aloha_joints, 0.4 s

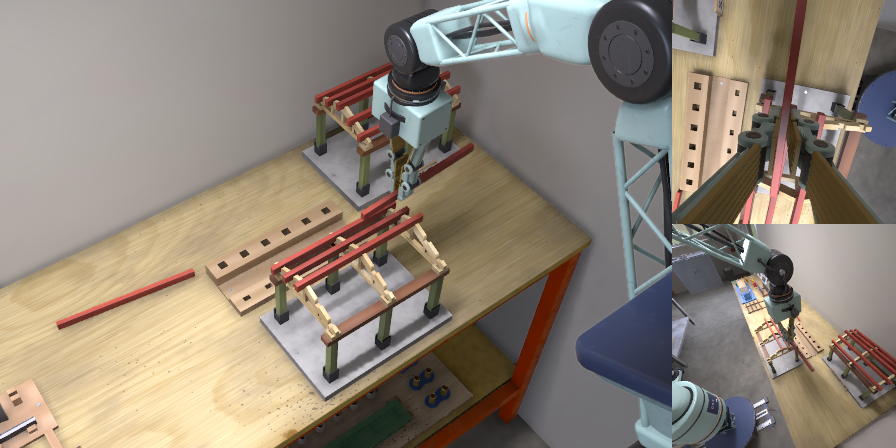R joints 3 22 106 -1 52 -96, 718 -45 264, 1 -2 -100, -100 -6 -1, 8. Torso joints 118. Base. Camera -61 730 1379, 52 -41 -75, -60 -80 3
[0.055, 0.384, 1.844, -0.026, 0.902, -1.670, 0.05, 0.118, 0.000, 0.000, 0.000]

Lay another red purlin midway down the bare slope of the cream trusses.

[-0.076, 0.316, 1.916, 0.000, 0.910, -1.528, 0.00, 0.118, 0.000, 0.000, 0.000]
